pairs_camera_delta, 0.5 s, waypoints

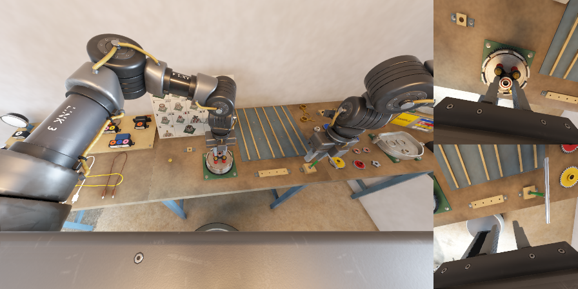R 344 46 513, 0 58 81, 99 -9 7, 30. L 13 34 621, 0 59 81, 99 -8 7, 27. Base. Head 0 54. Camera 637, 0 -58 -81

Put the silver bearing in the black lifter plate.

R: position x=-1 y=-1 z=+0 | L: position x=+0 y=+0 z=+0 rotation rx=+0.0 ry=+0.0 rz=-0.1 grip=+15 | head pan=-0.3 tilt=-0.1
